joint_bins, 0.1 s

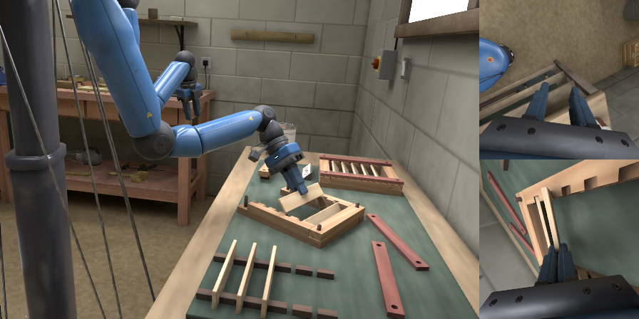R joints -25 14 88 -39 -90 -18, 572 -144 1017, 40 -51 -76, -48 60 -65, 7. L joints 51 1 128 0 -114 -102, 314 502 1091, 16 20 -97, 76 60 25, 37. Torso joints 838. Base. Camera 240 -1047 1388, 17 94 -30, 99 -16 6

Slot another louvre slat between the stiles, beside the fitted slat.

129 128 126 128 130 129 0 128 128 128 128 128 128 101 128 128 128 128
